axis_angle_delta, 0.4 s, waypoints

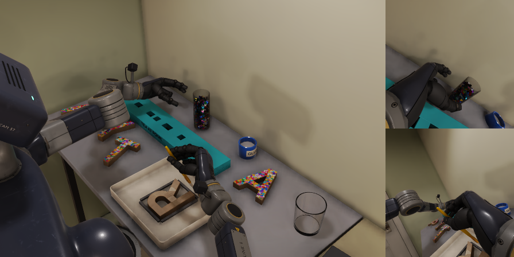R 453 54 194, -22 96 -17, 84 28 47, 4, tips 16 35 125, 21 55 126, 4 53 125, -13 52 122, -28 50 109. L 734 361 117, 49 -79 -38, -85 -53 0, 84, tips 15 2 124, 24 -96 126, 6 -96 125, -10 -40 66, -21 -39 59. Base. Camera -89 -632 926, 53 60 -59, 73 -68 -2

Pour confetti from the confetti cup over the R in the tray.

right position: 0.1 0.1 0.0; rotation: 0.04 -0.90 0.44 0.1; gripper: 0.0; thumb: 0.1 1.7 -0.6; index: -0.1 -0.9 -0.3; middle: 0.1 -0.5 -0.2; ring: 0.0 -0.2 -0.1
left position: 0.0 0.0 0.0; gripper: 8.4; thumb: 0.0 0.0 0.0; index: 0.0 0.1 0.0; middle: 0.0 0.0 0.0; ring: 0.0 0.0 0.0; little: 0.0 0.0 0.0
base: 0.0 0.0 0.0
